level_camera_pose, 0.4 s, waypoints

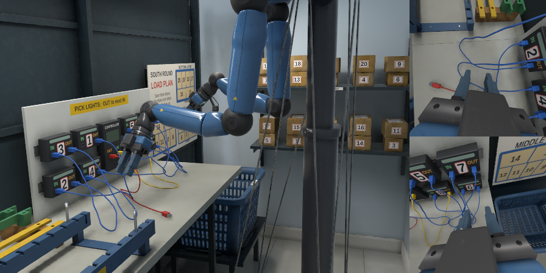R -96 247 1847, -67 71 23, 33 0 94, 34. L -274 350 1275, -37 82 -44, -80 -4 60, 34. Base. Camera 495, 0 19 98, 100 3 0
R476562712433571523533500594034 L432588569463582456420496560034 B500500500

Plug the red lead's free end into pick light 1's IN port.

L444596567487583447402497521034
